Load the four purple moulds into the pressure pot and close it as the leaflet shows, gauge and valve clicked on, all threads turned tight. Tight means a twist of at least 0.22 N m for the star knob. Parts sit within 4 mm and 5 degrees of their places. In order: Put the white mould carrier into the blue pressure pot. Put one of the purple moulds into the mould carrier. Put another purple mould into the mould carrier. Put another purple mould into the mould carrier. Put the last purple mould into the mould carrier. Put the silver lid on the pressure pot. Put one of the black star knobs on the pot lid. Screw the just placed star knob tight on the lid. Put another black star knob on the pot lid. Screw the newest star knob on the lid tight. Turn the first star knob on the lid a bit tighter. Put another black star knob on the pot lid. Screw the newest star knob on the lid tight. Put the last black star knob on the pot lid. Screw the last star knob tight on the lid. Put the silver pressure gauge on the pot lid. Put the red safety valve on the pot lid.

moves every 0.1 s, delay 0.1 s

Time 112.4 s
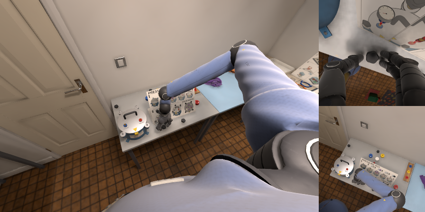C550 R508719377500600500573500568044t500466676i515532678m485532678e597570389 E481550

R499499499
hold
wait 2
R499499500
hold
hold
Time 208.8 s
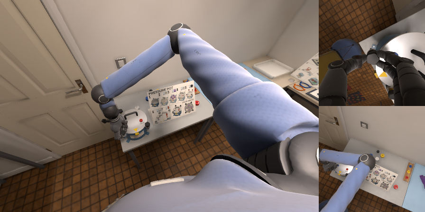C550 R436686348500600500529500596023t500476675i515522677m485522677e523558395 E481550

R499500499500551500500m500480493
R500500499500551500500t500524491m500481493e506515500
R500500499500551500500
R500500499500551500500
R500500499500551500500
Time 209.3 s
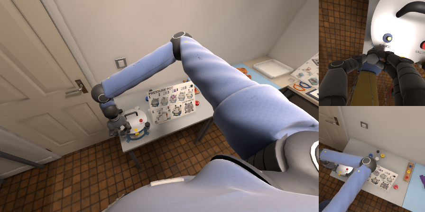C550 R436686348500600500591500542023t500476676i515521677m485522677e525564395 E481550

R500500499500551500500t500523491i500482493m500482494
R500500499500550500500e506511500
R500500499500549500500t500522491i500483494m500483494
R500500499500548500500t500521492
R500500499500546500500m500484494e501501500
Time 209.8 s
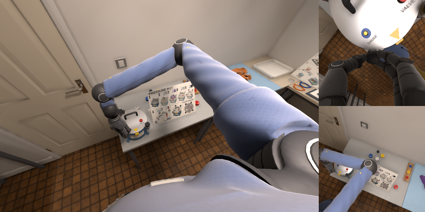C550 R436686348500600500588500453023t500476676i515521677m485522677e528571395 E481550

R500500499500545500500e498490501
R500500498500547500500
R500500499499548500500
R501500499499547500500e505512499
R501500498499546500500e498494500
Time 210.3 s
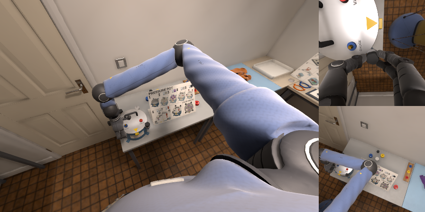C550 R436686349499600500513500401023t500476676i515521677m485522677e529573395 E481550

R500500498500546500500e497489501
R500500498500547500500
R500500498499548500500
R500500498499547500500t500520492i500484494e504510499
R500500498500545500500e498490501
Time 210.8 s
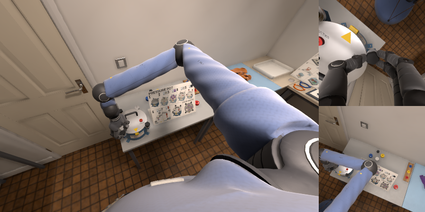C550 R436686349500600500434500425023t500476676i515521677m485522677e529573395 E481550

R500500498500546500500e497488501
R500500498499547500500
R500500498499548500500
R500500498500547500500e502508499
R500500498500545500500e498490501
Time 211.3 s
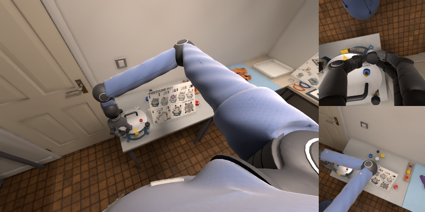C550 R437686348500600500400500501023t500476676i515522677m485522677e529572395 E481550

R499500498500546500500t500521492i500483494m500483494
R499500498500548500500e503505500
R499500498500538500500
R500500498500519500500
hold
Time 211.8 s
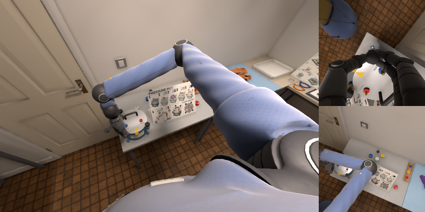C550 R436686348500600500428500569023t500476676i515522677m485522677e528572395 E481550

hold
R499499499500500500500
hold
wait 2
Rt500518493i500486495m500486495e501495501
R500500498t500508497i500494498m500494498e499491501
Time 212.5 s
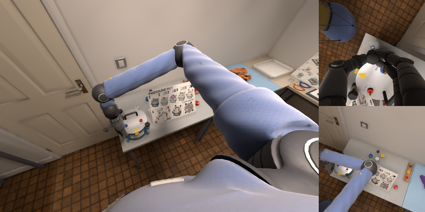C550 R436686348500600500429500570023t500476676i515522677m485522677e528572395 E481550

R500500498500499500500t500499500i500501500m500501500e500493501
R500500499500498500500t500498500i500502500m500502500
R500500499500495500500t500497500i500502500m500502500
R500500499500490500500t500496500i500503500m500503500
R500499499500475500500t500492500i500508500m500508500
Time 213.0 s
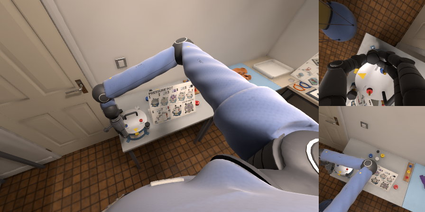C550 R437686348500600500425500567029t500473676i515525678m485525677e528569395 E481550

R499499499501460500500t500494500i500509500m500508500e498489501
R499499499501453500500i500506500
R500499499500451500500t500499501m500502501
R500498500500451500500t500499501e497487500
R500499500500451500500i500499500
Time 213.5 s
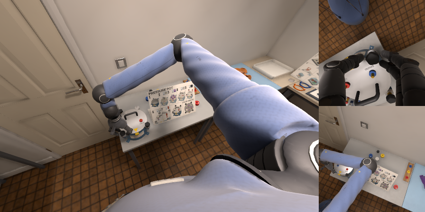C550 R437686348500600500400500497044t500467676i515533678m485533678e526563396 E481550

R499499499500451500500
R499499500501452500500e496486500
R498498499501452500500
R498498499500451500500
R499499499500451500500e494484499
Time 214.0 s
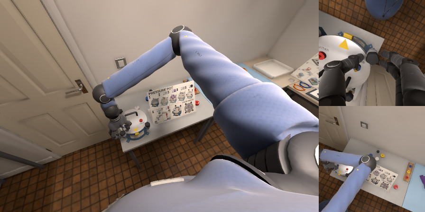C550 R436686348500600500433500426044t500466677i515532678m485532678e523557395 E481550

R499499499500451500500
R499499499501450500500
R499499499501449500500e493484498
R498499498500449500500
R498498498500449499500
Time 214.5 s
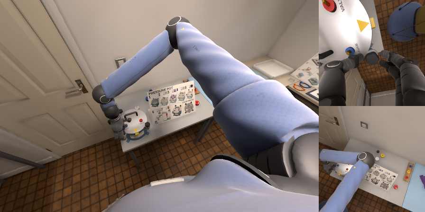C550 R436686348500600500518500402044t500466677i515532678m485532678e519548394 E481550

R499499498500449500500e492483497
R499498499500449500500
R499499498500449500500
R499499498501449500500
R500499498500449501500e492482495
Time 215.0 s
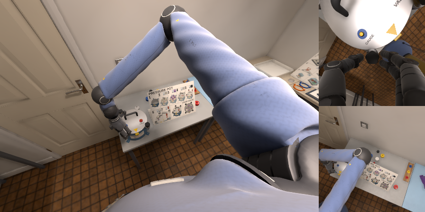C550 R436687348501600500590499456044t500466677i515532678m485532678e513539392 E481550

R500499498500449500500
R499498498500449500500
R499498498500449500500
R500499498500449500500t500507500i500494501m500493500e489482493
R500499498500449500500t500506499i500496500m500496499
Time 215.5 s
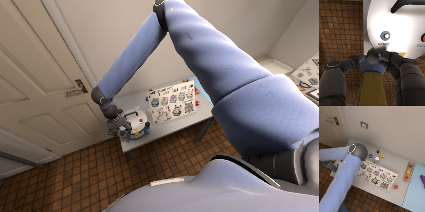C550 R436686348500600500584500555044t500466677i515532678m485532678e506527388 E481550

R500498498500454500500t500511497i500493499m500491498
R500499498500472500500t500505500i500495500m500494500e499496499
Rm500496501e506507504
R500499499500501500500t500497502i500501501m500502501e512514508
R500499499500508500500t500509496i500492497m500493497e512516508
